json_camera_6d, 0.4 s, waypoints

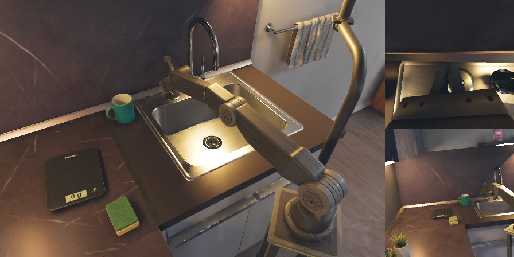R -117 -181 1223, -44 16 88, 77 -43 47, 12. Camera 899, 0 -74 -67
{"arm": {"position": [-0.117, -0.181, 1.223], "rotation": [-0.453, -0.889, -0.064, 0.775, -0.428, 0.466], "gripper": 0.012}}

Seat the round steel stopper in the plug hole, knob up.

{"arm": {"position": [-0.118, -0.174, 1.226], "rotation": [-0.454, -0.890, -0.048, 0.776, -0.421, 0.469], "gripper": 0.000}}
